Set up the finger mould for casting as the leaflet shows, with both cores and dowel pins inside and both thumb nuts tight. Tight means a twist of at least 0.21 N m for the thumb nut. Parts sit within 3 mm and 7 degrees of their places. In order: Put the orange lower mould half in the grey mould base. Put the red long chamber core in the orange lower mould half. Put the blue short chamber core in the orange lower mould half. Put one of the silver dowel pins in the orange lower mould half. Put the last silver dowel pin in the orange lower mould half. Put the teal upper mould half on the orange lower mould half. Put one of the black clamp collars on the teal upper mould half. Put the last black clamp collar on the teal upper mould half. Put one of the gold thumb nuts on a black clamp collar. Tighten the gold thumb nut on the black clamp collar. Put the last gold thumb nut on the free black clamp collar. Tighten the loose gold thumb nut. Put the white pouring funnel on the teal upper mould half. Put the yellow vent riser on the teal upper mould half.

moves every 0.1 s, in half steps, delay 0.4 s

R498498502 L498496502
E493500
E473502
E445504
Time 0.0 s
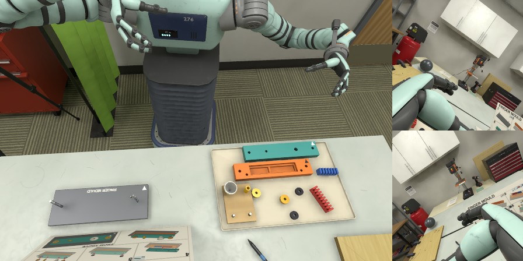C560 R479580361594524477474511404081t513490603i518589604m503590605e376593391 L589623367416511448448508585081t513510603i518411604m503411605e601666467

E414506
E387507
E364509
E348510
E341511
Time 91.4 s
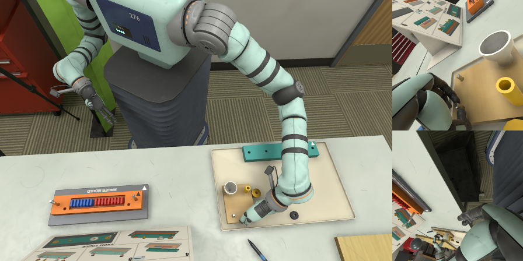C560 R426665363556476421542591501081t513490603i518589604m503590605e396672469 L546695289500600500582500558003t515472590i515450591m505464562e573643372

Lt501496497i501503497m500500498
L499496502m500500497
L499490502t501495498i501505498
L499486502t500496499m500500497
L499484504m500500497
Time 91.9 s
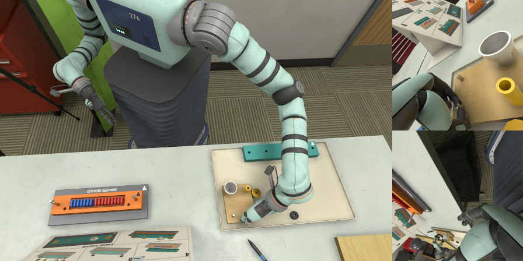C560 R426665363556476421542591501081t513490603i518589604m503590605e396672469 L546695289500600500582500558000t515472591i516454592m505464562e573643372

L499482504
L499478502m500500497e503496499
L499476502e503496499
L499476502
L499476502m500500498
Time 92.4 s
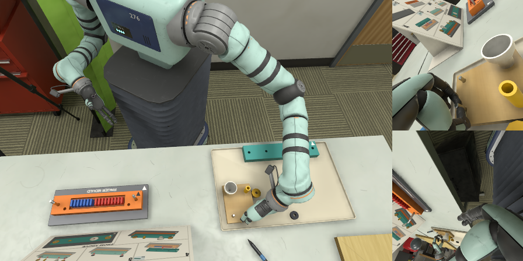C560 R426665363556475421542591501081t513490603i518589604m503590605e396672469 L546693289500600500582500558000t515471590i516455591m505464558e574641372

L499474502
L499476502
L499484502m500499499
hold
hold
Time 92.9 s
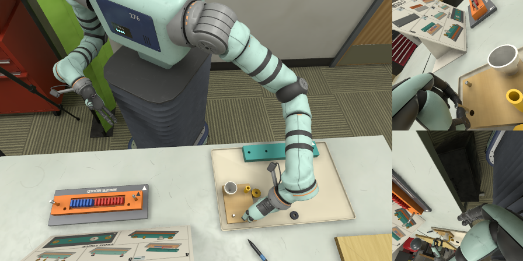C560 R426665363556476421542591501081t513490603i518589604m503590605e396672469 L546687289500600500582500558000t515471590i516455592m505464555e576639372

hold
L490476503500496500500
L480456504500490500500
L454450505500484500500
L428452507497478501500
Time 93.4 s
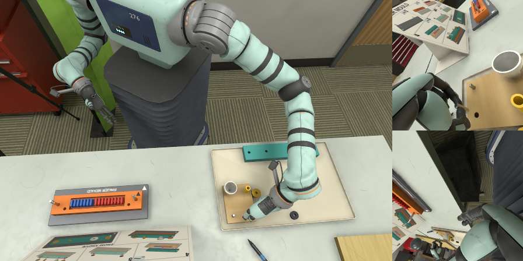C560 R426665363556476421542591501081t513490603i518589604m503590605e396672469 L546685289500600500582500558000t515471590i516455591m505463553e576638372

L411460508497472501500e501496492
L402468509499468502500e494504481
L403476507499464504500e486512472
L409482507497464503500e479520468
L416488510497464501500e471526461
